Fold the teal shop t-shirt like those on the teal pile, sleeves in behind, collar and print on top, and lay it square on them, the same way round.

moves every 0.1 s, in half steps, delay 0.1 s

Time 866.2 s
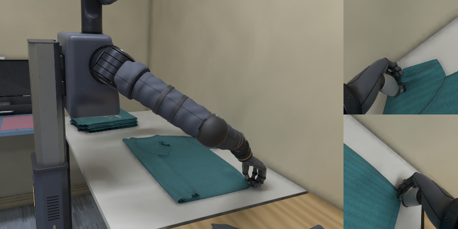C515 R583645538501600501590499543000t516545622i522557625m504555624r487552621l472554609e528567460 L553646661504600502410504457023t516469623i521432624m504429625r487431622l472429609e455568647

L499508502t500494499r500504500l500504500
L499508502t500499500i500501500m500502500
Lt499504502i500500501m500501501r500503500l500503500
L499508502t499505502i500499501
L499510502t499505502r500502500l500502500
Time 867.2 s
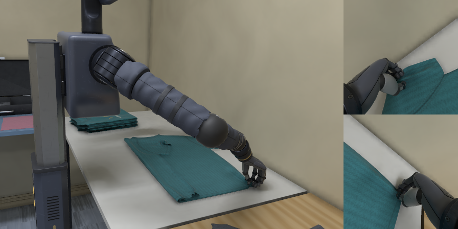C515 R583645538501600501590499543000t516545622i522557625m504555624r487552621l473553609e528567460 L554646661505600502410505457017t515466623i521434625m504434625r487435622l472433609e455568647

Lt500497499i500502499m500501499
Lt501492498i500505499m500503499
L497510501t501487496i500507498m500504499
Lt502481493i500510497m500505498r500501500
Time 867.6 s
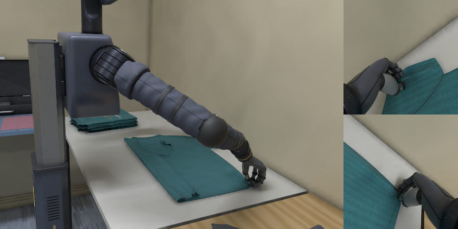C515 R583645538501600501590499543000t516545622i522557625m504555624r487552621l473553609e528567460 L553646661504600502410505457014t515464623i521436625m504435625r487438622l472436609e455568647

Lt502480491i500511496m500506498r500502500l500501500
L497508501t502482491i500511496m500506498l500502500
L497510501t502484492
Lt502485493r500501500l500502500
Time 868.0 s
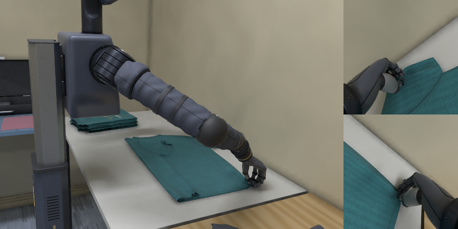C515 R583645538501600501590499543000t516545622i522557625m504555624r487552621l473553609e528567460 L553646661505600502410505457000t516454620i521440624m504439623r487440622l472437609e455568647

Lt502486494i499510497r500501500
Lt502483492i499513496m501506499r500502500l500502500
hold
L499512502t503480490i499515495m500507498r500502500
Lt503479489m500508497l501501500
Li499516494l501502500
L497510501t503478488m501508497r500501500
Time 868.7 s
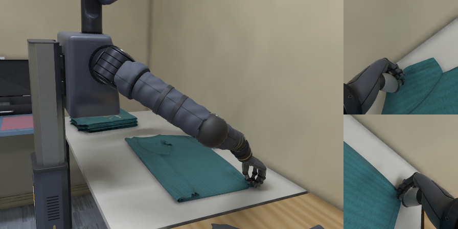C515 R583645538501600501590499543000t516545622i522557625m504555624r487552621l473553609e528567460 L553646661505600502410505457000t516453620i521440625m504440624r487443622l472440609e455568647

Lr500501500
Li498517493r500501500
Lm500508497r500501500l500501500
Lt503478488
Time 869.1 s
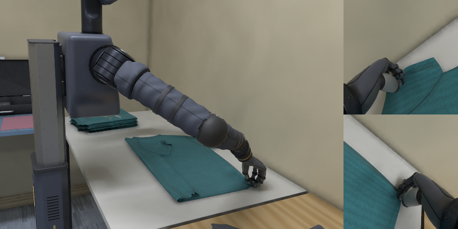C515 R583645538501600501590499543000t516545622i522557625m504555624r487552621l473553609e528567460 L553646661505600502410505457000t516453620i521440625m504441624r487444622l473442609e455568647

hold
hold
R500496500 L493496501500500500500
R496490498501500498500 L488482498501500498500
R495484497500500496500 L486470497502500496500t504478488
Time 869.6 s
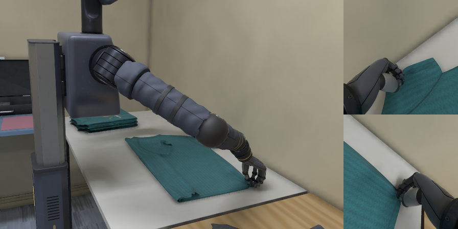C515 R583645538501600501590499543000t516545622i522557625m504555624r487552621l473553609e528567460 L553645660505600502410505457000t515453620i519440625m504442624r487444622l473443609e454568648

R493482496501500494500 L485464494502498496500i501518493r500501500
R493482496503500495500 L484464492502500496500
R493484496503500495500 L484466492502500496500
R493484496503500495500 L481468493502500496500t503478488m501506497l500501500
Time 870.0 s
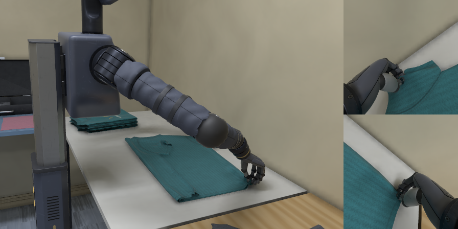C515 R582642538504600502590495543000t516545622i522557625m504555624r487552621l473553609e527566457 L550639659508600504410508457000t516452620i522440625m504443624r487445622l473443609e448566653

R490484497503500495500 L480470492502500496500
R488484496503500495500 L478470491502500496500m500506497
R489484494503500495500 L478470491502500496500i497519493
R489486494503500495500 L476470490502500496500
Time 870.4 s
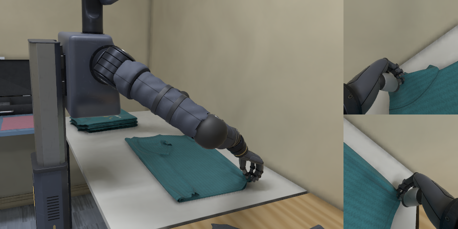C515 R580638537508600504590491543000t516545622i522557625m504555624r487552621l473553609e526566453 L546632658510599505411512457000t517452620i523440625m504443624r487445622l473444609e442564657

R488488494503500495500 L474472489502500496500r500501500e473484518
R488488494503500495500 L474474489t504478487i500520492m501507497
R488488494503500495500 L472476488502500496500l500501500
R485488494503500495500 L471478487502500496500t504477487
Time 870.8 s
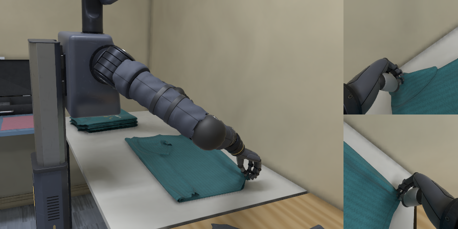C515 R578635536512599506590487542000t516545622i522557625m504555624r487552621l473553609e524565450 L541626656513599507411515457000t515452621i520440625m503444624r487446622l473444609e436561660

R486490493503500495500 L471480487502500496500
R485490494503500495500 L471480487
R485492494503500495500 L469482486502500496500
R486492493503500495500 L467484485
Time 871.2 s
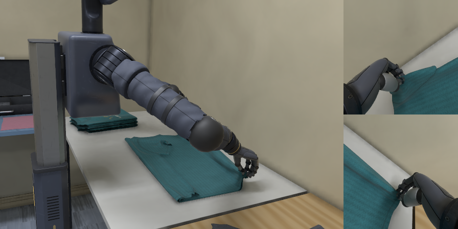C515 R575633535516598508589482542000t516545622i522557625m504555624r487552621l473553609e522565447 L535621653515598508411518457000t516452621i522440625m504444624r488446622l473445609e430560663

R486492493 L467486485502500496500
R485494494503500495500 L469488486500500496500
R483496494501500494500 L467490485500500496500
R483496494501500494500 L464494486502500496500
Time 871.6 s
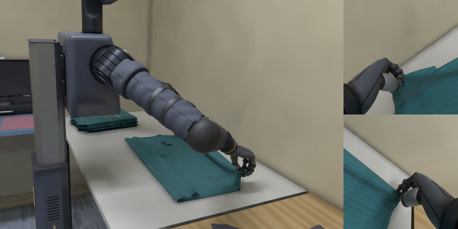C515 R572631533520598510588478542000t516545622i522557625m504555624r487552621l473553609e520566444 L528618650519598509412521458000t516452621i522440625m504444624r488446622l473445609e423560664

R486496493503500495500 L469494486
R489500494 L480498490501500498500
R496500498
hold
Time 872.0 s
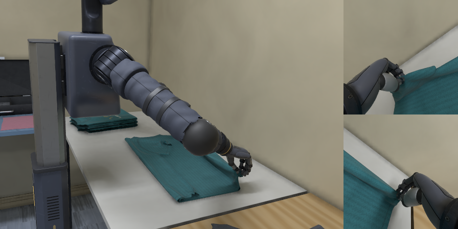C515 R569631532523597511587474541000t516545622i522557625m504555624r487552621l473553609e518566441 L522617647521597510412523458000t516452621i522440625m504444624r488446622l473445609e418559665

hold
hold
hold
hold
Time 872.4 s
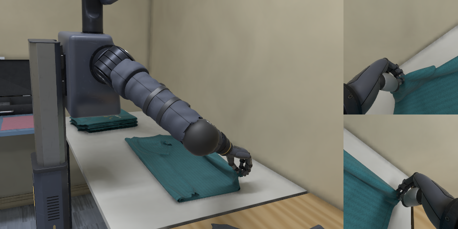C515 R569631532523597511587475541000t516545622i522557625m504555624r487552621l473553609e518566441 L522617647521597510412523458000t516452621i522440625m504444624r488446622l473445609e418559665

hold
hold
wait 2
R493498496502498496500 L486494493502502496500
R486498493503498495500 L473488486503502495500
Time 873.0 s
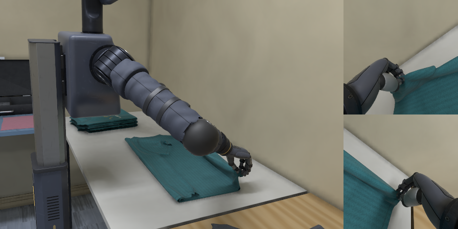C515 R569631532523597511587475541000t516545622i522557625m504555624r487552621l473553609e518566441 L522617647521597510412523458000t516452621i522440625m504444624r488446622l473445609e418559665

R482498491503500495500e493496487 L465492484503502495500e474490507
R483500494503500495500 L464498486
R485502494503500495500 L467506485502500496500
R484504492503500495500 L469508486502500496500
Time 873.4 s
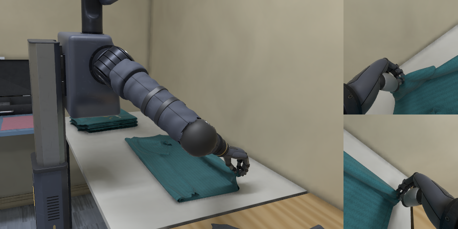C515 R566630531527595513586470541000t516545622i522557625m504555624r487552621l473553609e517566439 L516615644524596512413527459000t516452621i522440625m504444624r488446622l473445609e412558666

R484504492503500495500 L469510486502500496500
R483504494503500495500 L468512488502500496500
R485506494503500495500 L469514486502500496500
R487508495501500494500 L469516486502500496500
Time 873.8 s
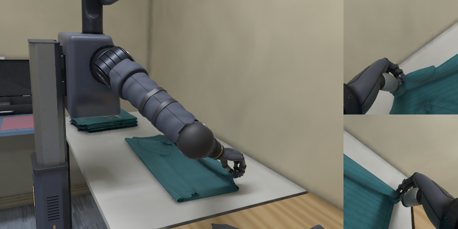C515 R563631529530594515585466541000t516545622i522557625m504555624r487552621l473553609e514567437 L509618641527595513414530460000t516452621i522440626m504444624r488446622l473445609e407558666

R488510494501500494500 L471518487502500496500
R487510495503500495500 L472520488502500496500
R488510494503500495500 L474522489502500496500
R487510495503500495500 L474524489502500496500
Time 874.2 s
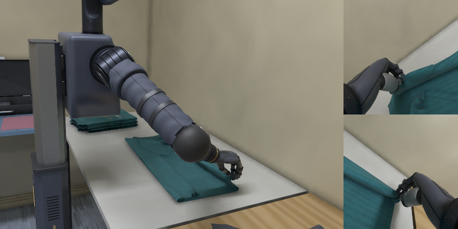C515 R560633528535592516583462540000t516545622i522557625m504555624r487552621l473553609e512568435 L503621639530594515415533460000t516452621i522440626m504444624r488446622l473445609e403560665

R488512494502500496500 L474524489502500496500
R489512494503500495500 L476526490502500496500
R489512494503500495500 L478528491502500496500
R490512497503500495500 L480528490500500496500
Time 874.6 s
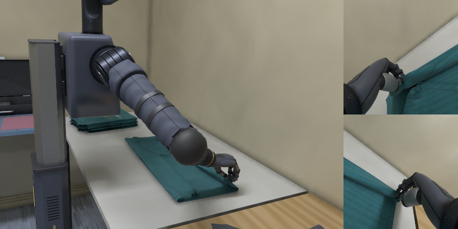C515 R558635527538591518582458540000t516545622i522557625m504555624r487552621l473553609e510570435 L498626636532593516416536460000t516452621i522440626m504444624r488446622l473445609e400562664

R490514497503500495500 L482530491500500496500
R491514495503500495500 L483530494502500496500e498510495
R493516496503500495500 L483532494502500496500
R495516497503500495500 L486532493502500496500
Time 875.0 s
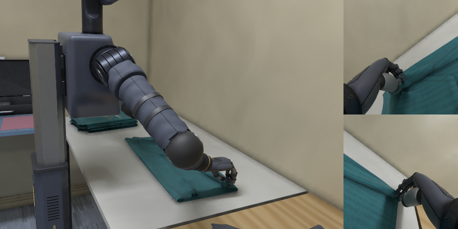C515 R556638526541589520580454539000t516545622i522557625m504555624r487552621l473553609e508572434 L494633635535592517417539461000t516451621i522440626m504444624r488446622l473445609e398564663

R493516496503500495500 L488534494502500496500
R495514497 L488530496502500496500
R496510498501500498500 L492520498
hold
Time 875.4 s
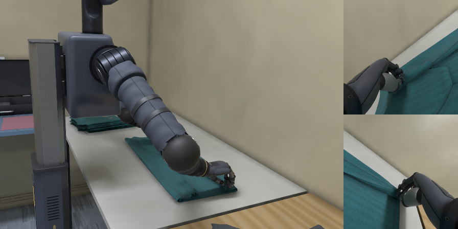C515 R555641526545587521578451538000t516545622i522557625m504555624r487552621l473553609e506575435 L491639634538591518418542461000t516451621i522440626m504444624r488446622l473445609e398568661

hold
hold
hold
R502500501499500502500 Lt502481490i498518493m500505498r500499500l500499500
R505500503498500504500 L498500499498500504500t500497498i499507497m500498500r500493500l499493501
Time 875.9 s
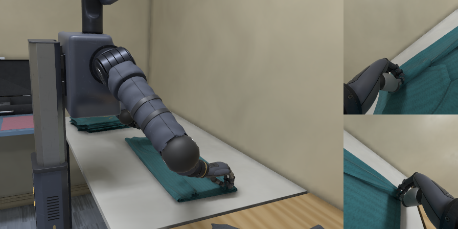C515 R555642526545587522578450538000t516545622i522557625m504555624r487552621l473553609e506575435 L491640633538591518418542461000t516451621i522440626m504444624r488446622l473445609e397568661

R505500503497500505500 L498500499497500505500t499517503i499496499m500490501r500489500l499488500
R505502503496500507500t503526486 L498498499499500506500t499524504i500492500m500488501r500486500l500487500
R505502503496500507500t502517492i498487495m500497498r500503500l499503500 L498498499499500506500t499525504i500490501m500490501r500491500l500491499
R505502503497502505500t500502499i499495498m500501500r500506500l500505500 L496500498497500505500t500512501i500494500l501495500
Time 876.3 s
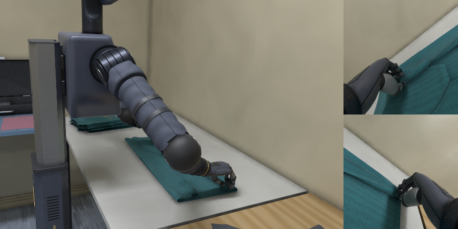C515 R556642526541589520580455539000t516545622i522557625m504555624r487552621l473553609e507574435 L490640633534592517416538461021t515469624i521434625m504434625r487433622l472432609e398567661

R504502502497500505500t499482502i499510500m500513501r500513500l500516500 L498500499497500505500t500503500i500499500m500499500
R504502502496500507500t499470503i499518500m500521501r500523500l500522500 L496500498497500505500t500499500
R501500498495500509500t499467501i499522500m501518500 L493500496497498505500
R496498498494500511500t500477499i500512500m500511500l500511499e513486500 L488502494496500507500t500499500
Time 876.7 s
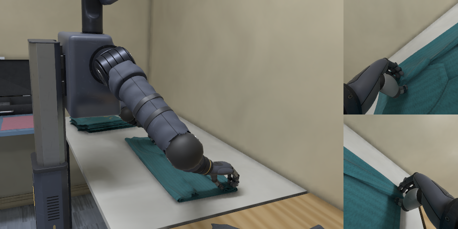C515 R557643527537591517582459539031t515525624i521571625m504571625r487571622l472573610e508574436 L490640633531594515415534460030t515476625i521431625m504431625r487431622l473428609e398567662

R491500495494500512500t500484499i500504500m500504500r500504500 L484502492495500509500
R489500494493500514500i500499500 L483502489495500509500
R489498494494500515500i500499500 L481500488496500512500
R491496495494500515500t499497500 L480500487495500513500
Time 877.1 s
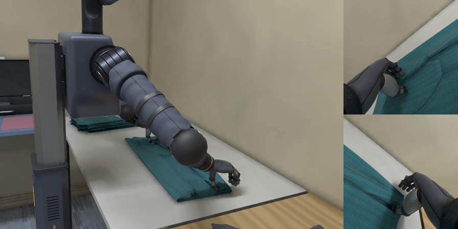C515 R555642526528595513586469541054t515509623i521578625m504578625r487578622l472580609e511571436 L486641631525596512413528459030t515476624i521431625m504431625r487431622l473428609e397566662

R491492495493500514500t499501501 L479500489494500512500
R493486496493500514500t500507501 L479500489494500512500
R492480498493500514500t500508501 L477498488493500514500
R492474498493500514500t500507500 L477496488492500516500
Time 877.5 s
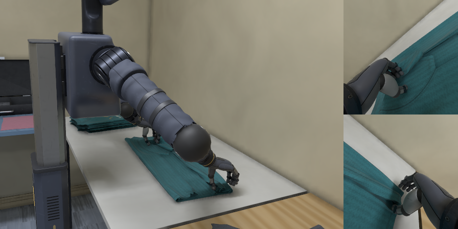C515 R553640525518598508589480542052t515511624i521578625m504578625r487578622l472580609e512568435 L481641628515599508411517458030t515476624i521431625m504431625r487431622l473428609e396564663

R492470498494500512500t500504500 L477488488491500518500
R494468499494500511500 L476482490493500519500e502476510
R495468502496500512500 L480476492495500513500e502474510
R496468503497500510500 L486472493495500509500t500504500i500496500m500496500r500496500l500496500e496478507
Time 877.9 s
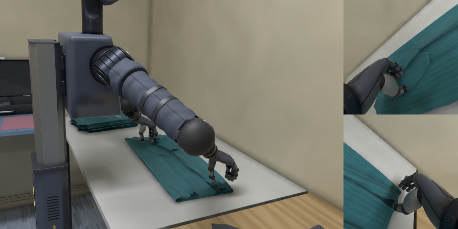C515 R551634524509600504590490543047t515516624i521578625m504578625r487578622l472580609e514564435 L476638625503600502410504457030t515476624i521431625m504431625r487431622l473428609e396560664

R498468504496500507500 L490468497t500509500i500491500m500491500r500491500l500491500
R498466504496500507500 L494464499t500508500
R497466505497500505500 L496460500
R497468505498500504500 L496458500
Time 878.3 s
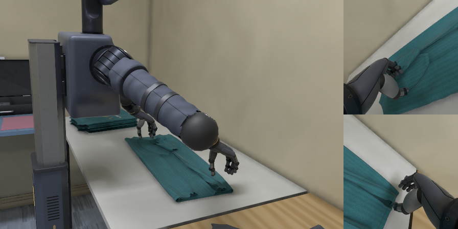C515 R550627525503600502590497543047t515516624i521578625m504578625r487578622l472580609e516560435 L474631625500600500410501457046t515483625i521423625m504423625r487423622l473420610e395556665

R497470505498500504500 L498456499
R495472504498500504500 L498458499
R497476505 L498462499
R497480505 L499466502
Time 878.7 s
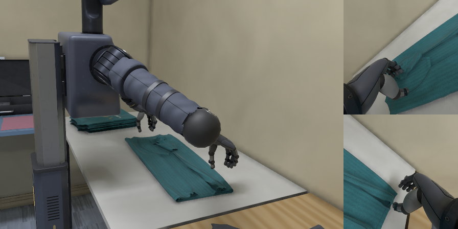C515 R549621526501600500590499543047t515516624i521578625m504578625r487578622l472580609e518558435 L473622625500600500410501457047t515484624i521422625m504422625r487422622l473420610e393551666

R498488504 L500480500
L500494500
hold
hold
R504504500t500508500i500492500m500492500r500492500l500490500 L506502505t500507500i500493500m500493500r500493500l500496500
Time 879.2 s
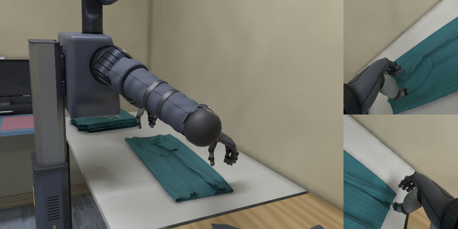C515 R549619527501600500590499543047t515516624i521578625m504578625r487578622l472580609e518557436 L473619625500600500410500457047t515484624i521422625m504422625r487422622l473420610e392549667

R508510502t500512500i500488500m500488500r500488500l500487500e506496505 L513506509
R510514503499500502500t500511500i500488500m500488500r500488500l500487500e507498508 L520508510501500498500l500496500
R513516505t500511500i500489500m500489500r500489500l500495500 L521510511l500497500
R513520505t500503500i500495500m500495500r500495500l501495500 L520514513
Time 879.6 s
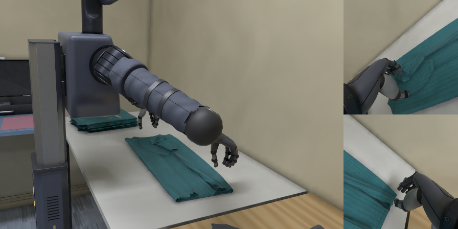C515 R550621527500600500590500543023t515527624i521565625m504565625r487566622l472566609e519557437 L476620626501600501410501457060t515491625i521416625m504416625r487415622l473415610e393550667

R512522504t500503500i500496500m500496500r500496500 L522516514501500498500
R512522502m500499500l500497500 L524518515
R514524503t501509497i500495498m500498499 L526520516501500498500
R513526505t500503499i500498499 L526522516501500498500
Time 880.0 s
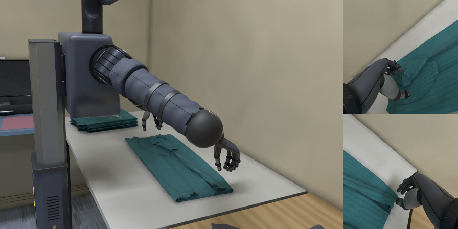C515 R553625528500600500590500543013t515532624i521560625m504560625r487560622l472563609e519559438 L481623630502600501410502457061t515491625i521416625m504415625r487415622l472413610e396552666

R512528504t500507498i500496499m500497499 L527522514
R508528502t501510497i500495499m500497499 L526524516
R507528499t501512496i500494498m500497499 L526524516
R505528498t500495502i500503501m500502501 L525526513
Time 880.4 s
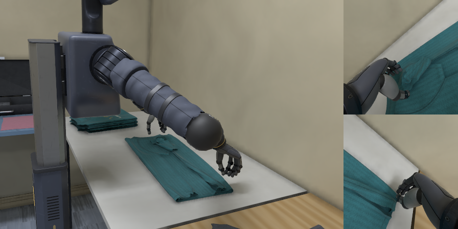C515 R555632528500600500590500543000t516542621i521554624m504557624r487560622l472562609e520562440 L487628633502600501410503457061t515491625i521416625m504415625r487415622l472413610e399556666

R504526500502500501500t499491504i500505502 L525528513e521512499
R504526500t499492503 L521528511
R502526501 L518526509
R503524499i500501500 L511526506
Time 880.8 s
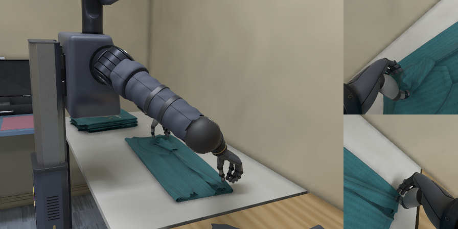C515 R557637528499600500590501543009t515535624i521559626m504559625r487560622l472562609e519564441 L492634635502600501410503457061t515491625i521416625m504415625r487415622l472413610e403559666

R501520498 L505526503
R501518498 L502524501
R500516500 L500520500
L500512500
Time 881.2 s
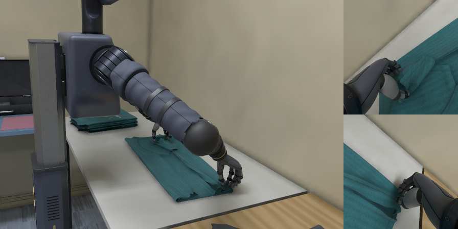C515 R557642528499600500590500543010t515535624i521559626m504559625r487560622l472562609e519566442 L493640636502600501410503457061t515491625i521416625m504415625r487415622l472413610e405562665

R500502500
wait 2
R500500500
hold
R500502500
hold
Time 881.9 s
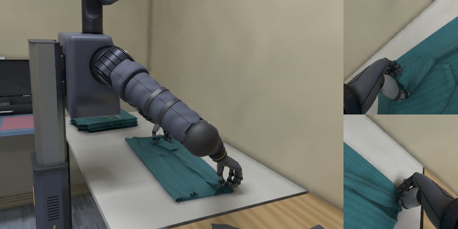C515 R557642528499600500590500543010t515535624i521559626m504559625r487560622l472562609e519567442 L493641636503600502410503457061t515491625i521416625m504415625r487415622l472413610e405562664

R500502500
R500502500
R500504500
hold
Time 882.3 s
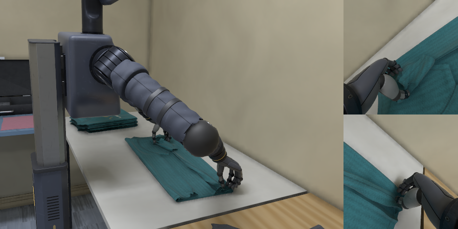C515 R557643528499600500590500543010t515535624i521559626m504559625r487560622l472562609e518567443 L493641636503600502410503457061t515491625i521416625m504415625r487415622l472413610e405562664

R500502500
R500502500
hold
R498504499
R500504500
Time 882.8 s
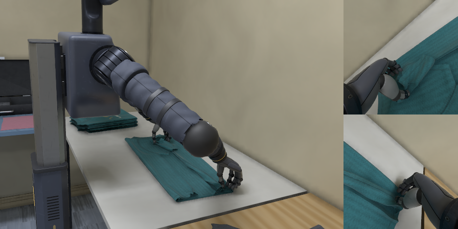C515 R557643528499600500590500543010t515535624i521559625m504559625r487560622l472562609e518567443 L493641636503600502410503457061t515491625i521416625m504415625r487415622l472413610e405562664

R504504502t500499500
R507502504
R507502504
R509502505
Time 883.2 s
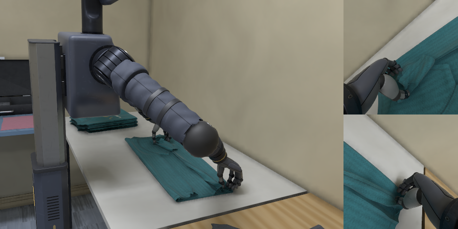C515 R558644529499600500590500543011t515534624i521559626m504559625r487560622l472562609e519568443 L493641636503600502410503457061t515491625i521416625m504415625r487415622l472413610e405562664

R511502506m500501501
R512502506t501501500m500500501
R512502506
R512502506
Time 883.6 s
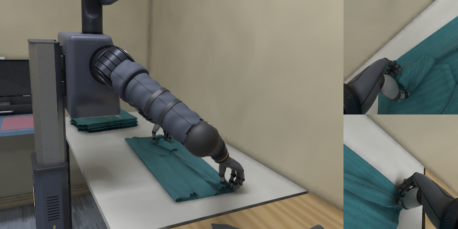C515 R560644530499600500590500543012t515533625i521559625m504560626r487560622l472562609e519568445 L493641636503600502410503457061t515491625i521416625m504415625r487415622l472413610e405562664

R512502506
R512502506t501502500
R511502506
R511502506t500502499
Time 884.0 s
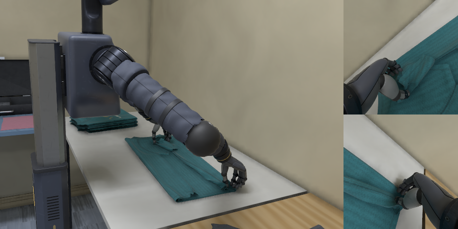C515 R562644531499600500590501543011t515533625i521559625m504559626r487560622l472562609e520569446 L493641636503600502410503457061t515491625i521416625m504415625r487415622l472413610e405562664

R511502506t500503499
R509502505
R509502505
hold
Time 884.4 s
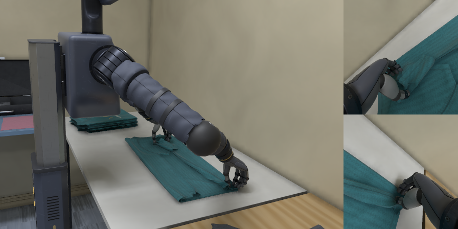C515 R564644532499600500590501543010t515534624i521559625m504559626r487560622l472562609e521569448 L493641636503600502410503457061t515491625i521416625m504415625r487415622l472413610e405562664

R504500502
hold
hold
hold
Lt500496500i500502500m500501500r500506500l500506500
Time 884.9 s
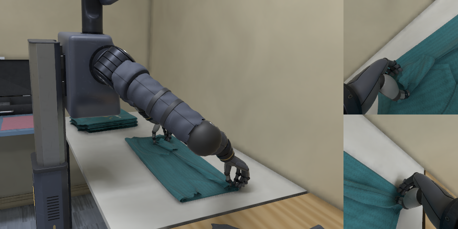C515 R565644533499600500590500543010t515534624i521559625m504559626r487560622l472562609e521569448 L493641636503600502410503457061t515491625i521416625m504415625r487415622l472413610e405562664

Lt501486499i500507500m500504500
Lt501477497i500512499m501507499
L500502500t501479496i500512499m501508499r500504500l500504500
Rt500501500 Lt501488498i500509499m500508499r500507500l500507500
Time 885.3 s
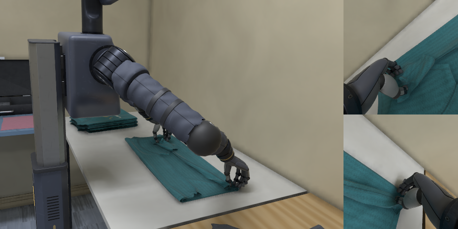C515 R565644533499600500590500543010t515535624i521559625m504559626r487560622l472562609e521569448 L493641636503600502410503457035t516473623i521425625m504421625r487421622l472419610e405562664

Lt500498500m500506500r500509500l500509500
Lt499503501m500504500r500507500
Lt499506502i500499501m500501501r500502500l500501500
Lt499510502i500495501m500498501r500496500l500496500
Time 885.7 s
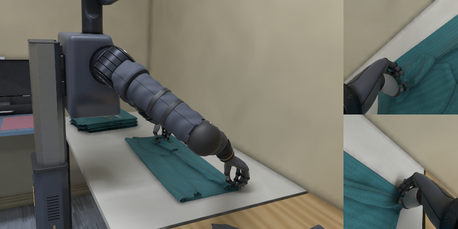C515 R565644533499600500590500543010t515534624i521559625m504559626r487560622l472562609e521569448 L493641636503600502410503457024t516469622i521431624m504428624r487430622l472428610e405562664

Lt499512502i500493501m500496501r500494500l500493500
Lr500495500
Lt500505500
hold
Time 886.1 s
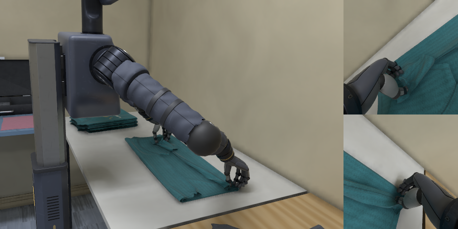C515 R565644533499600500590500543010t515534624i521559625m504559626r487560622l472562609e521569448 L493641636503600502410503457041t515481624i521425625m504425626r487424622l472422610e405562664

hold
Rt500500499 Lt500499500i500501500m500501500r500503500l500502500
Lt501494500i500503500m500502500r500506500l500507500
Lt501488498i500506499m500503499
Lt501485497i500508498m500505498r500504500
